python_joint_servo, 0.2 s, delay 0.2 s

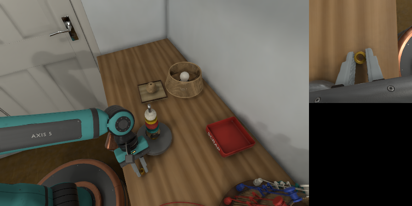R joints -19 -19 134 -31 66 -81, 449 23 832, 19 -43 -88, -92 -39 0, 19. Camera 518 -183 1441, 2 65 -76, 99 -12 -7
arm.servo_j([-0.334, -0.334, 2.334, -0.541, 1.160, -1.414])
arm.gripper.move(0.019)

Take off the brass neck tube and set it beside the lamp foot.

arm.servo_j([-0.335, -0.325, 2.353, -0.545, 1.136, -1.400])
arm.gripper.move(0.014)
